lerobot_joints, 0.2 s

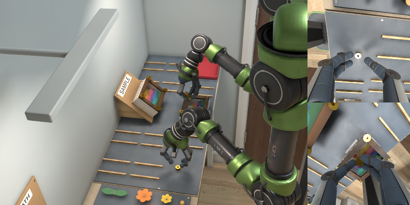R joints 27 -10 121 39 -97 115, 400 -308 102, 0 0 -100, -67 -74 0, 10, tips 0 -14 145, 12 12 147, -12 13 147. L joints -41 -10 112 -27 -72 -137, 390 14 49, 0 0 -100, 100 1 0, 26, tips 0 22 145, 12 -21 147, -12 -21 147. Torso joints 673. Base. Camera 158 946 1128, 24 -74 -63, -97 -24 -8
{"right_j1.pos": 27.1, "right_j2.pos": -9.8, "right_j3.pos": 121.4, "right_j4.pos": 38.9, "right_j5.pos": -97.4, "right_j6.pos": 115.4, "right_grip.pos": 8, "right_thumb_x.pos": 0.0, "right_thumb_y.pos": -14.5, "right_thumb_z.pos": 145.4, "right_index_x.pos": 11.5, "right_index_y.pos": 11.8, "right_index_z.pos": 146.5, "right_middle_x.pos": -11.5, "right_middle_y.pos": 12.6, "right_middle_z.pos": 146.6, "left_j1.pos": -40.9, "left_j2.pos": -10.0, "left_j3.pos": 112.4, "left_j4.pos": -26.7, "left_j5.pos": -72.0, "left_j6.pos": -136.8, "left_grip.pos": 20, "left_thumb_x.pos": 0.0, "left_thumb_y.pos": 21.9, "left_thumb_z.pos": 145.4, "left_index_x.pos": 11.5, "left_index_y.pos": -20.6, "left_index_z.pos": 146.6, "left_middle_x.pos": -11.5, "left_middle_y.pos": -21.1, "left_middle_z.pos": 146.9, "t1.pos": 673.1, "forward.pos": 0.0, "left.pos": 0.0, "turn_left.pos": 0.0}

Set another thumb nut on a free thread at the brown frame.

{"right_j1.pos": 29.1, "right_j2.pos": -12.8, "right_j3.pos": 124.2, "right_j4.pos": 35.7, "right_j5.pos": -92.0, "right_j6.pos": 121.6, "right_grip.pos": 0, "right_thumb_x.pos": 0.0, "right_thumb_y.pos": -11.2, "right_thumb_z.pos": 144.0, "right_index_x.pos": 11.5, "right_index_y.pos": 8.6, "right_index_z.pos": 144.9, "right_middle_x.pos": -11.5, "right_middle_y.pos": 9.4, "right_middle_z.pos": 145.5, "left_j1.pos": -40.9, "left_j2.pos": -9.9, "left_j3.pos": 112.4, "left_j4.pos": -26.7, "left_j5.pos": -72.0, "left_j6.pos": -136.8, "left_grip.pos": 20, "left_thumb_x.pos": 0.0, "left_thumb_y.pos": 22.0, "left_thumb_z.pos": 145.4, "left_index_x.pos": 11.5, "left_index_y.pos": -20.6, "left_index_z.pos": 146.5, "left_middle_x.pos": -11.5, "left_middle_y.pos": -21.2, "left_middle_z.pos": 146.8, "t1.pos": 673.1, "forward.pos": 0.0, "left.pos": 0.1, "turn_left.pos": 0.0}
